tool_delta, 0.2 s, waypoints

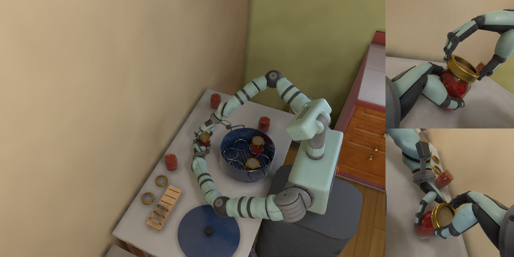R 6 1406 1147, -12 99 3, -94 -11 -32, 58, tips 13 4 105, 17 75 105, 3 75 105. L 7 1465 1149, 61 33 72, 76 0 -65, 59, tips 12 -5 104, 18 -77 105, 3 -78 105. Base. Camera 2345, -3 76 65, 100 4 0

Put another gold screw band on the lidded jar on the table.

R500502503508505500485t500524497i498485499m500491499 L500500500500500500485t502474497i499520499m500509499 B500500500
